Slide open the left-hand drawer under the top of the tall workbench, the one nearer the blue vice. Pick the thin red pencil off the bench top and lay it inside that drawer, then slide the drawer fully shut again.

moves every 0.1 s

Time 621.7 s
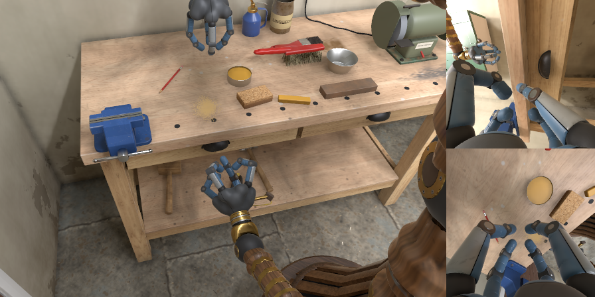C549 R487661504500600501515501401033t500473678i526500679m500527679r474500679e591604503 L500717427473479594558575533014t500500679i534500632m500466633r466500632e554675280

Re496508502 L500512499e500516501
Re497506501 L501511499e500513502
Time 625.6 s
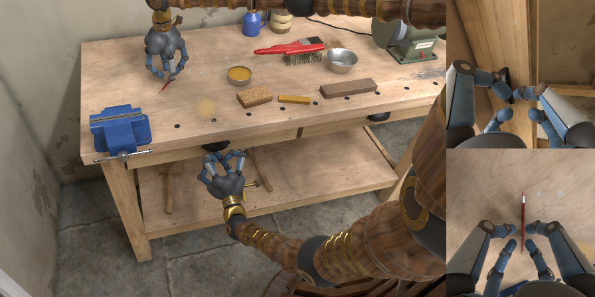C549 R450692509500600507539506408033t500473678i526500679m500527679r474500679e552609484 L495741457473478594557575534005t500491665i534500632m500466633r466500632e554681331

R501499498
L501499499
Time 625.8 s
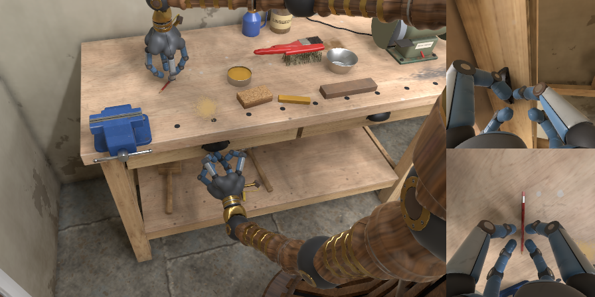C549 R450692509499600507539507408033t500473678i526500679m500527679r474500679e552609484 L495741457473479594557575533005t500491665i534500632m500466633r466500632e554681330

hold
R500499499
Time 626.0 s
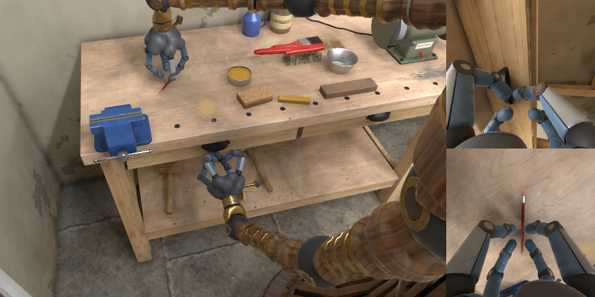C549 R450692509499600507539507408033t500473678i526500679m500527679r474500679e552609484 L495741457473479594557575533005t500491665i534500632m500466633r466500632e554681331

L500499501
L499498503
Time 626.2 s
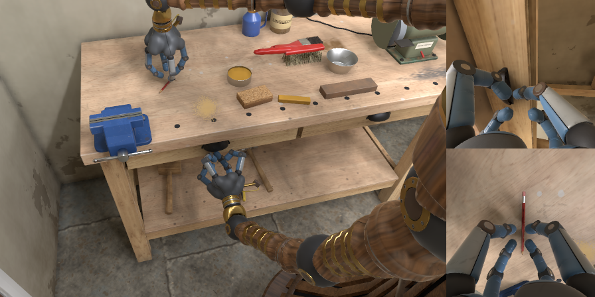C549 R449692509499600507539507408033t500473678i526500679m500527679r474500679e552609484 L494741458473479594557575533005t500491665i534500632m500466633r466500632e554681331

L499498504
L499499504
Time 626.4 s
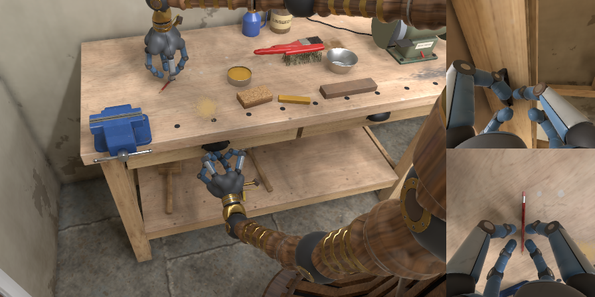C549 R449692509499600507539507408033t500473678i526500679m500527679r474500679e552609484 L494741459474479594557575533005t500491665i534500632m500466633r466500632e553680333

L499499504
L500499504
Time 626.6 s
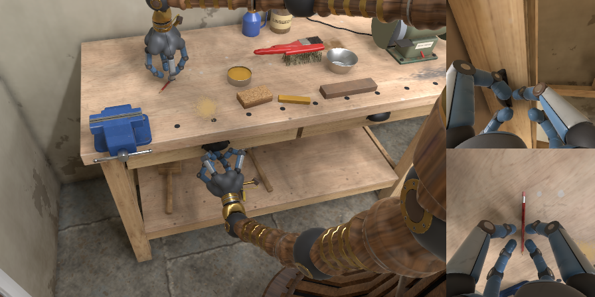C549 R450692509499600507539507408033t500473678i526500679m500527679r474500679e552609484 L494741460473479594557575533003t500489663i534500632m500466633r466500632e553680335

L499498505t500501500
L500498499t500501500
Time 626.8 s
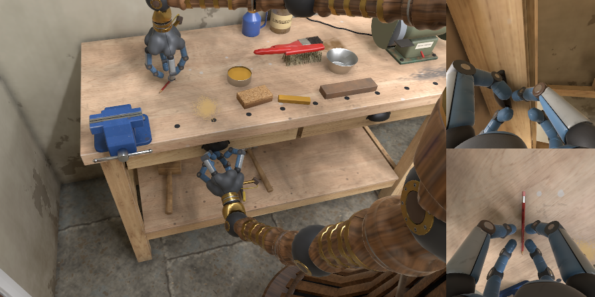C549 R450692509499600507539507408033t500473678i526500679m500527679r474500679e552609484 L494741461473479594557575533002t500488662i534500632m500466632r466500632e552679336

Lt500503501
L501498498t500502501
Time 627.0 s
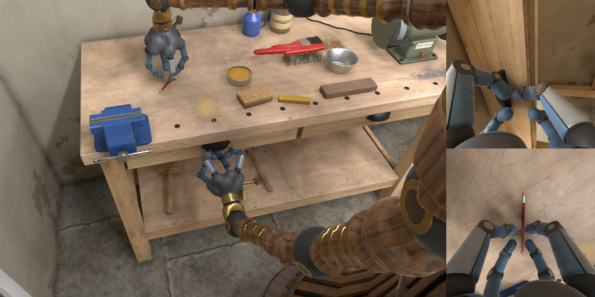C549 R450692509499600507539507408033t500473678i526500679m500527679r474500679e552609484 L494741460473479594557575533004t500490662i534500632m500466632r466500632e552679335

Lt500501502
Lt500500502
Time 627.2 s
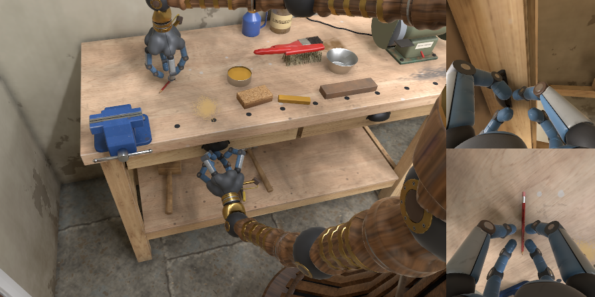C549 R450692509499600507539507408033t500473678i526500679m500527679r474500679e552609484 L494741460473479594557575533004t500490663i534500632m500466632r466500632e552680335

Lt500500502
hold
L500493499
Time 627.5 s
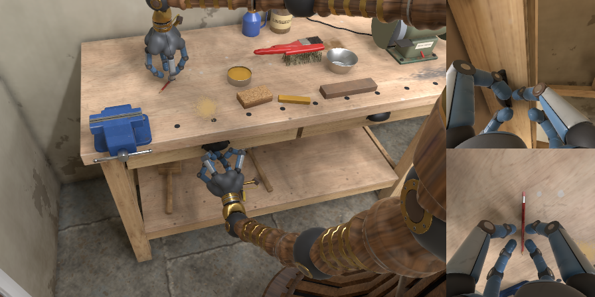C549 R450692509499600507539507408033t500473678i526500679m500527679r474500679e552609484 L494741460473479594557575533003t500489664i534500632m500466632r466500632e553680335

L500486498t500501500
L501487497t500501499
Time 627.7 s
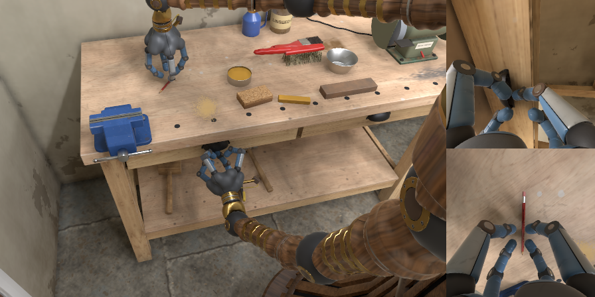C549 R449692509499600507539507408033t500473678i526500679m500527679r474500679e552609484 L494739460473479594557575533003t500489664i534500632m500466632r466500632e555681331

Lt500502499
L501498498t500501501
